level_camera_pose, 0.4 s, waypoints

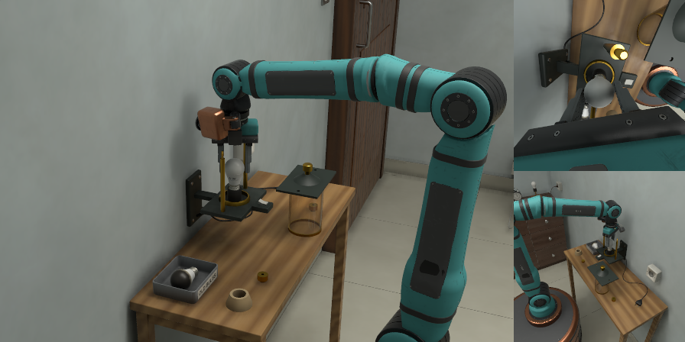R -46 707 1577, 0 100 0, 100 0 5, 52. Camera 1662, 1 41 91, 100 -1 0
R489677644500600500600500505052

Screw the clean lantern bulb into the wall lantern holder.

R488677644500600500571500429044
